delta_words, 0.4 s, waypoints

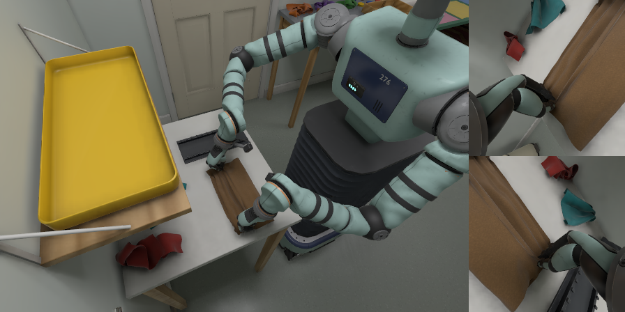R -30 696 463, 20 97 16, -82 25 -51, 0, tips 13 35 105, 19 40 105, 3 37 104. L 72 694 254, 24 97 2, 93 -24 26, 0, tips 14 -38 102, 20 -47 105, 4 -43 103. Base. Camera 709, 2 80 59, 100 -3 0

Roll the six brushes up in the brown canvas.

R right 1 away 2 tipaway 1 tipleft 2t503524489i496485492m502495496 L right 1 near 1 tipnear 4 tipleft 1 open 1t501485492i497512495m500503499
